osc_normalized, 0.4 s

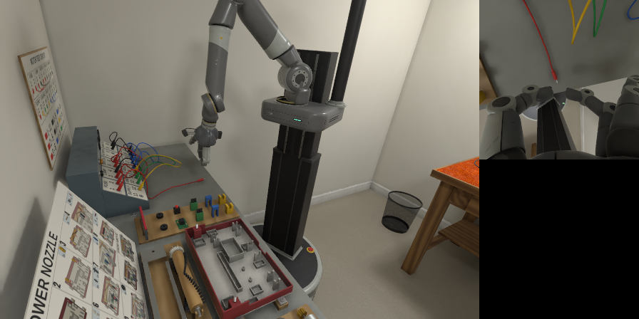R 362 -246 119, -2 -26 -97, -55 -80 23, 19, tips 0 -22 158, 30 122 159, 0 20 160, -30 125 157. Base. Camera 1078 494 609, -73 -54 -43, -62 79 6

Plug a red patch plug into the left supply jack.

[-0.121, -0.038, -0.216, 0.120, 0.121, 0.314, 0.75, 0.000, 0.000, 0.000, 0.000, 0.000, 0.000, 0.000, 0.000, 0.000, 0.000, 0.000, 0.000, 0.000, 0.000, 0.000]
